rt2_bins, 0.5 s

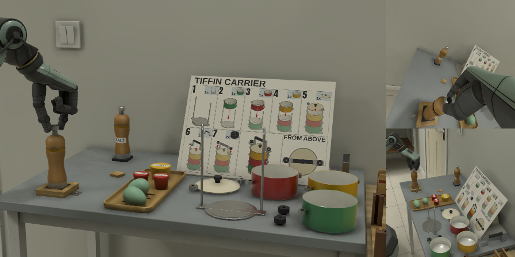R 457 -209 180, 0 0 -100, 86 -51 0, 8, tips 20 36 149, 21 73 151, 8 54 84, -14 51 75. Camera -801 -901 489, 94 25 -22, 26 -97 1

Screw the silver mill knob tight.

0 128 128 128 128 128 128 236 116 129 127 139 128 128 128 128 128 128 128 128
